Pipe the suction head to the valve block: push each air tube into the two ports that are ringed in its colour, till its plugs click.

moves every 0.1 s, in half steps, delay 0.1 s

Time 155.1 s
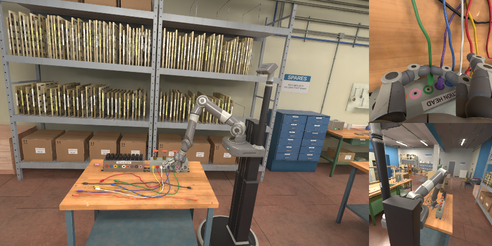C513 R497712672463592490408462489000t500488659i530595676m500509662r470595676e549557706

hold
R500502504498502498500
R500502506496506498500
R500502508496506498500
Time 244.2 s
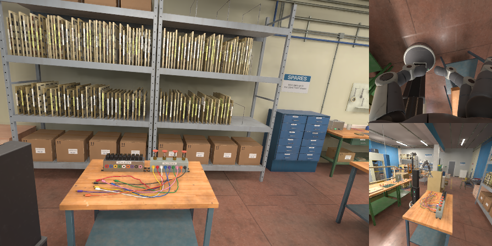C513 R182657502506600505515495599016t500479657i530625657m500518660r470625657e252521493

B548497431
B550496428
R501500502 B552496423
B553496423
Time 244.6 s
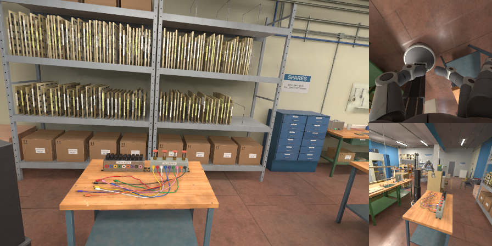C513 R175657532507600503537495593016t500479657i530625657m500518660r470625657e242521507

B555496421
R501500502500502500500 B556495418
B557495418
B557495419
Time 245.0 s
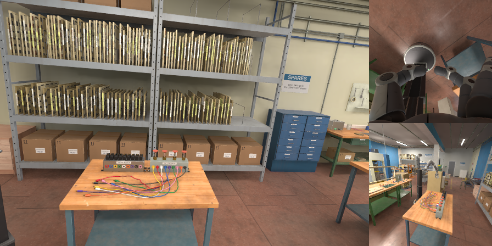C513 R176657566508600501559494580016t500479657i530625657m500518660r470625657e234522525

B556495420
B556495419
B555495422
B553495424
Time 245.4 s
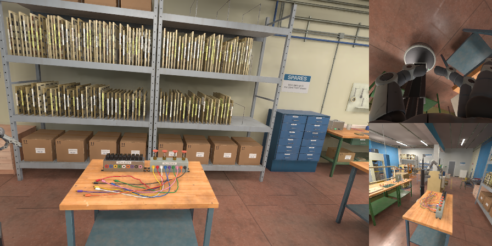C513 R184657600508600499578495563016t500479657i530625657m500518660r470625657e230522546

B552496426
R501500498 B550496429
B547496431
B544496435
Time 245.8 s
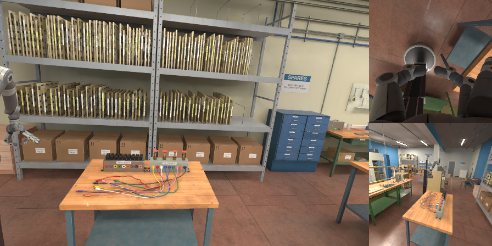C513 R199657628507600497590495543016t500479657i530625657m500518660r470625657e232522565

B542496441
B539497447
B535497453
B531498458
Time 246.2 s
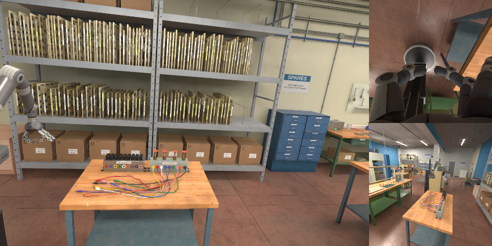C513 R217657648506600496597495526016t500479657i530625657m500518660r470625657e237522580

R500498498 B527498465
B523498471
B519499477
R498500498500498500500 B514499484
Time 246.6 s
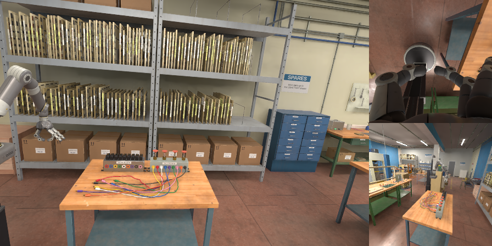C513 R229657658506600495599495514016t500479657i530625657m500518660r470625657e242522590

B510499488
B505499492
hold
hold
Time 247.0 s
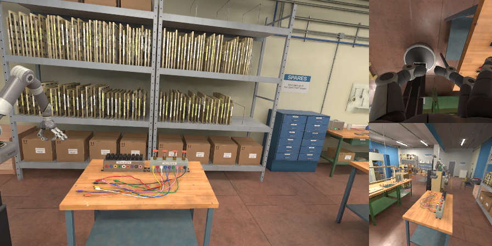C513 R232657662506600495599495512016t500479657i530625657m500518660r470625657e243522593

hold
R500500502
hold
hold
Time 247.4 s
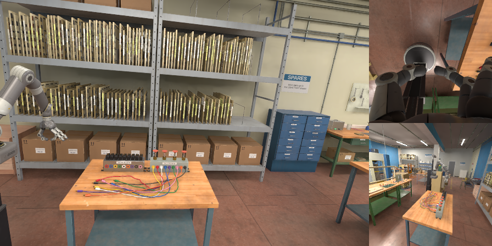C513 R232657661506600495599495512016t500479657i530625657m500518660r470625657e243522593

hold
hold
hold
B502500500
B509500500
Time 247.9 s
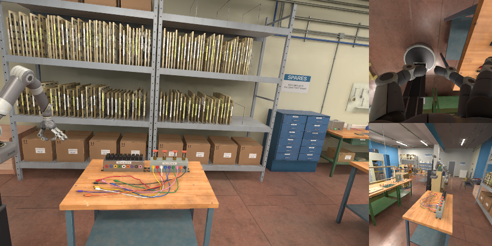C513 R233657661506600495599495511016t500479657i530625657m500518660r470625657e243522593

B520500501
B531500505
B542501510
B551501510
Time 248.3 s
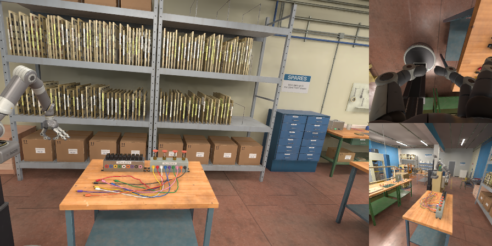C513 R234657669506600496599495510016t500479657i530625657m500518660r470625657e243522601

B557502508
B561502506
B564502504
B564502502
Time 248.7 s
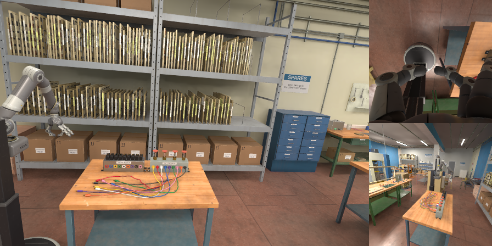C513 R230657694506600495599495511016t500479657i530625657m500518660r470625657e240522625

B562502502
B557502500
B551501499
B542501498
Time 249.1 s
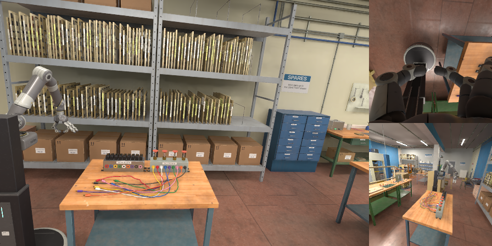C513 R226657721506600495599495512016t500479657i530625657m500518660r470625657e237522653

B532501498
B521501498
B510501498
B503501496
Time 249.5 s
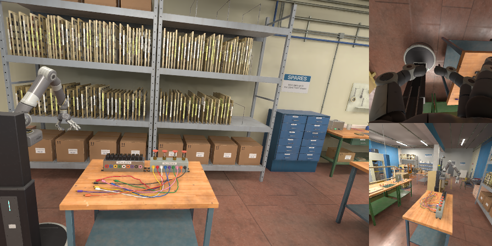C513 R224657736506600495599495512016t500479657i530625657m500518660r470625657e235522668

B501501491
B501501484
B502501477
R502500500 B504501470
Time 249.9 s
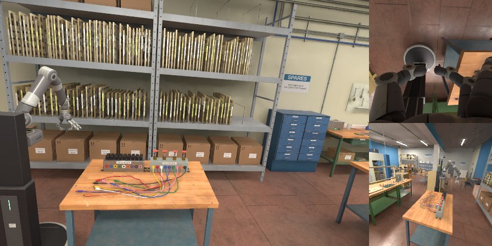C513 R228657736506600495599495509016t500479657i530625657m500518660r470625657e237522668

B505501464
B505501457
B505501451
B506501446
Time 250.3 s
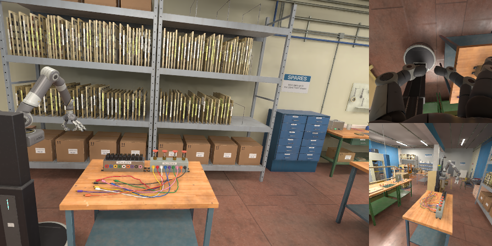C513 R241657735505600494600495498016t500479657i530625657m500518660r470625657e242522666

R502500500 B507501441
B508501436
B509501430
B509501426
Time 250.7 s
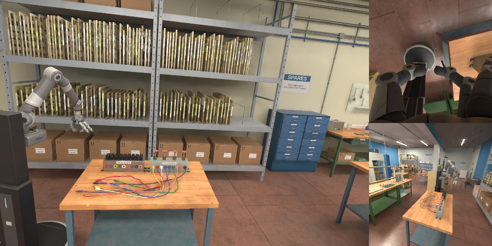C513 R261657730504600494598495481016t500479657i530625657m500518660r470625657e251522662

B509501422
B510501419
B510500416
R502500499 B511500414
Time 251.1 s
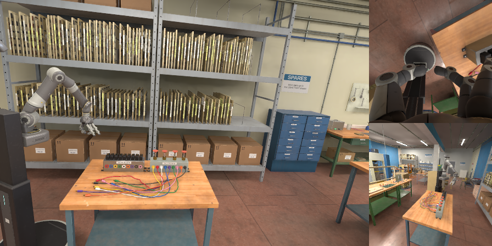C513 R286657719503600493591495460016t500479657i530625657m500518660r470625657e261522654

B511500413
B511500412
B510500412
B511500413
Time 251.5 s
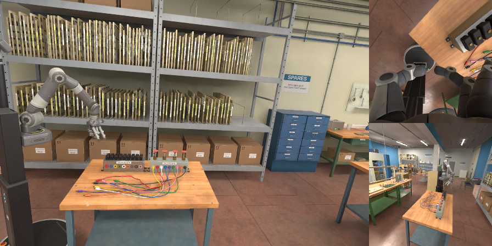C513 R311657699501600492578495438016t500479657i530625657m500518660r470625657e270522644

B511500414
B511500415
B510500418
B510500422
